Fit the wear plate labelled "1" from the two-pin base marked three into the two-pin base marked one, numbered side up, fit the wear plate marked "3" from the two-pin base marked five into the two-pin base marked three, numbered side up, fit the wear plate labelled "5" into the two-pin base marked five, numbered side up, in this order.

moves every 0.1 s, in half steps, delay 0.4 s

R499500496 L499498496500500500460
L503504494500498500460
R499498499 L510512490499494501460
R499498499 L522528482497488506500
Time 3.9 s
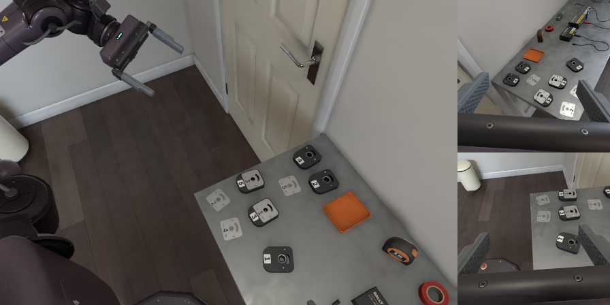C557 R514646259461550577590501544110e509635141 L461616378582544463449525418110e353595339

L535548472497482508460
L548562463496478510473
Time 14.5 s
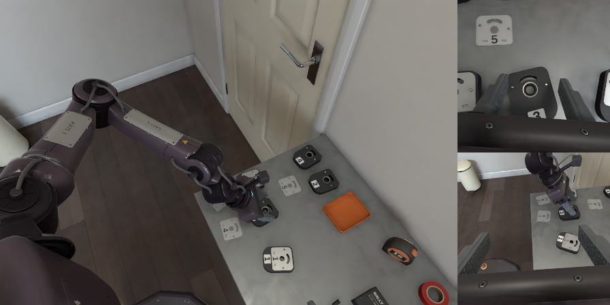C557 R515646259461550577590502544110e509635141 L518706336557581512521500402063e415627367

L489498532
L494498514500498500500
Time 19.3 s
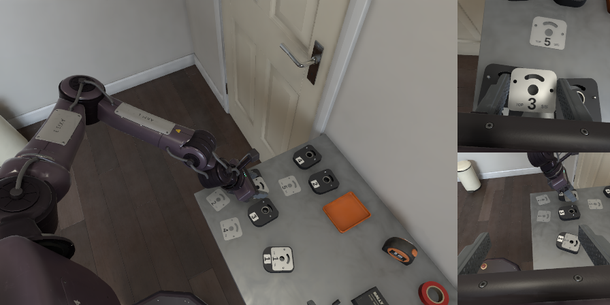C557 R514646259461550577590502544110e509635141 L514706349553581524541500409059e412626368

hold
hold
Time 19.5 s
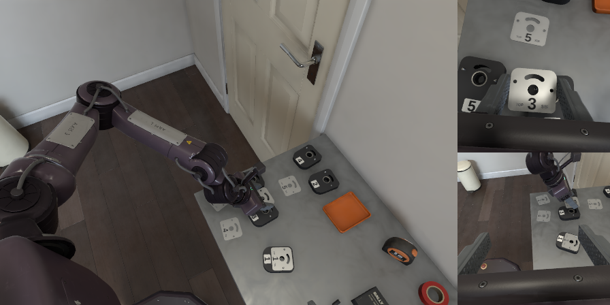C557 R515646259461550577590502544110e509635141 L517706342552581526545500411059e420630366

L497500500
hold
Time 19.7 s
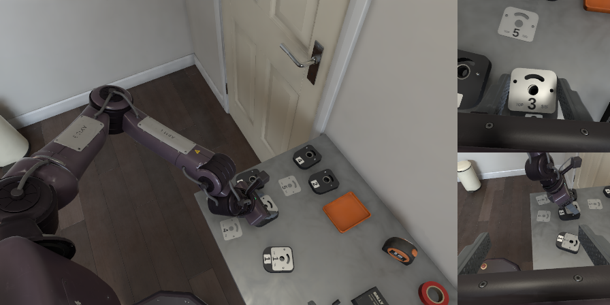C557 R515646259461550577590502544110e509635141 L519707336551581529549500413059e425632365

hold
L500500500
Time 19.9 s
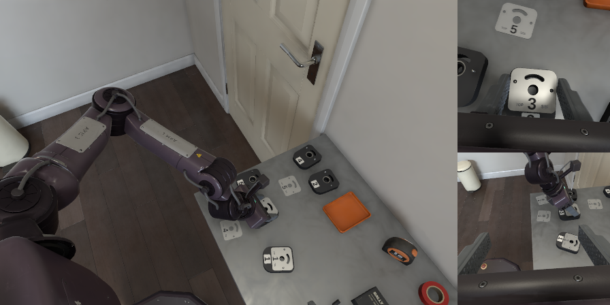C557 R515646259461550577590502544110e509635141 L519709335551581529549500413059e426632365

L500502500
L499506499
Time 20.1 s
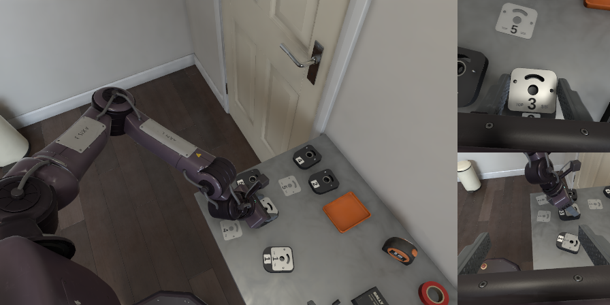C557 R515646259461550577590502544110e509635141 L519709335551581529549500413059e426632365

L499508499
L497506500
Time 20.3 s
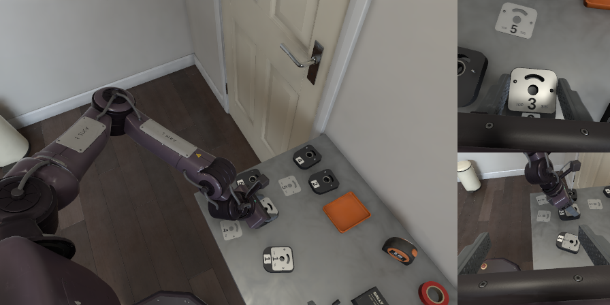C557 R515646259461550577590502544110e509635141 L519709335551581529549500413059e426632365

L497506500
hold
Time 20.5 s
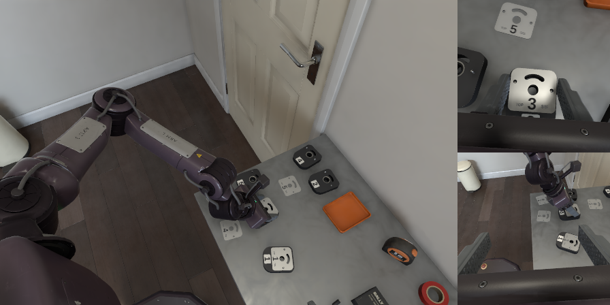C557 R515646259461550577590502544110e509635141 L519709335551581529549500413059e426633365

hold
L499500499
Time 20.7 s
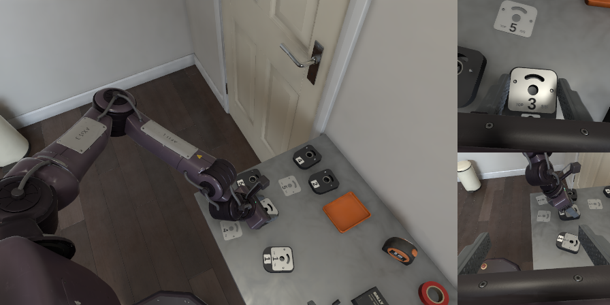C557 R515646259461550577590502544110e509635141 L519710335551581529549500413059e426633364

hold
hold
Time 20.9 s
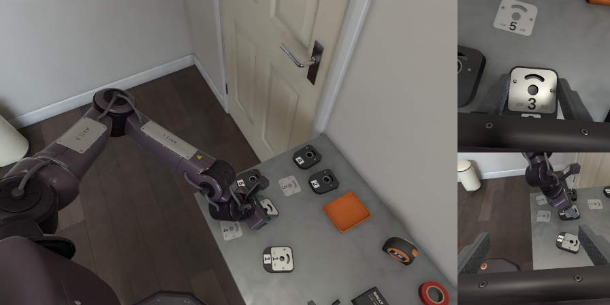C557 R515646259461550577590502544110e509635141 L519711335551581529549500413059e426633364

L499502501500500500510
L499502501500500500505
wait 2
L499498499
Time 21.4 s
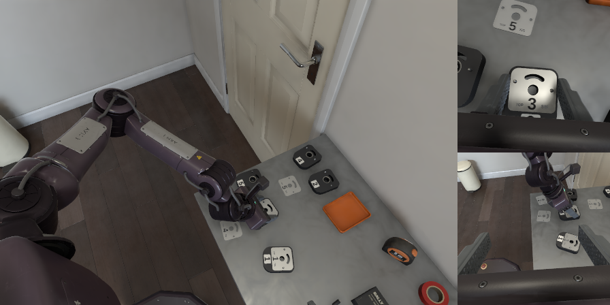C557 R515646259461550577590502544110e509635141 L519711335551581529549500413059e426633364

L499488499
L503476503
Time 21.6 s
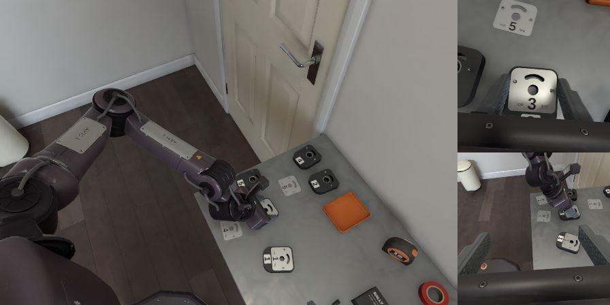C557 R515646259461550577590502544110e509635141 L519711335551581529549500413059e426633364

L517470520501504499500
L534474539501510499503
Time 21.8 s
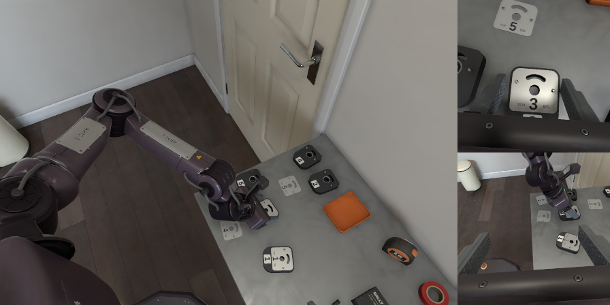C557 R515646259461550577590502544110e509635141 L519711335551581529549500413068e426633364

L555484558500514497500
L566496567502518496505
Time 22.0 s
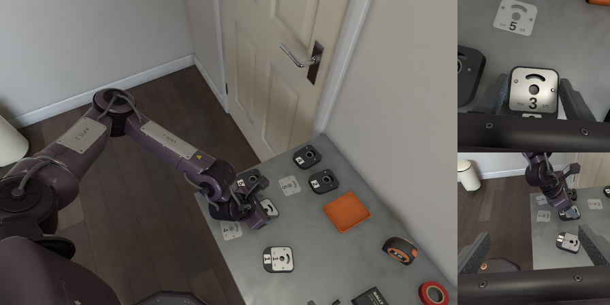C557 R515646259461550577590502544110e509635141 L519710335551581529549500413064e426633364

L565502568503520494500
L557504559503518494500
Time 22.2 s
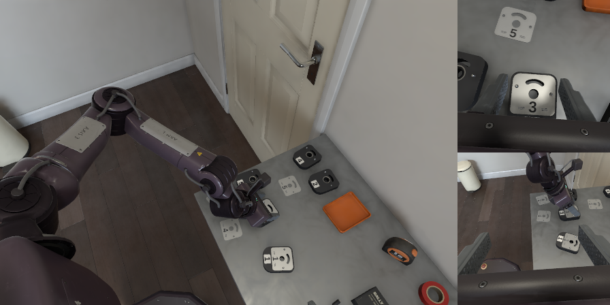C557 R515646259461550577590502544110e509635141 L521707337552581529548500412064e426632365

L534510539502512496500
L517514517
